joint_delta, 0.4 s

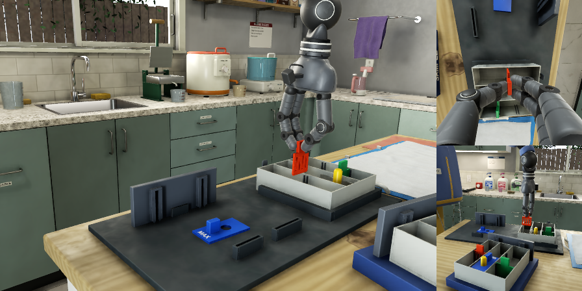R joints 111 17 -115 83 -70 25 51, 869 -18 147, -2 8 -100, -27 96 8, 2, tips 0 -13 176, 15 11 178, -15 13 178. Torso joints 705. Camera 414 -683 333, 35 90 -25, 93 -36 2

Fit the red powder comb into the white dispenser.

R498500500500501498500498t500519490i500485493m500485493
